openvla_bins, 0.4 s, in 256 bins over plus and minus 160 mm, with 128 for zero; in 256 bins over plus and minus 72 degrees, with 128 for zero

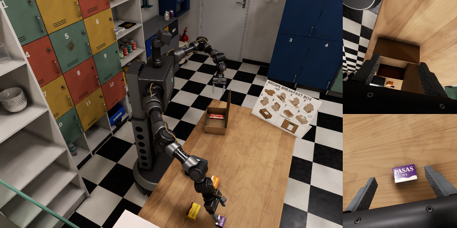R 257 516 1259, 47 80 38, -46 59 -67, 88. L 391 -180 2005, -9 99 9, 98 10 -17, 70. Base. Camera 1305, -3 -77 -64

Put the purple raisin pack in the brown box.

129 130 126 128 128 128 204 128 128 128 128 128 128 163 128 128 128
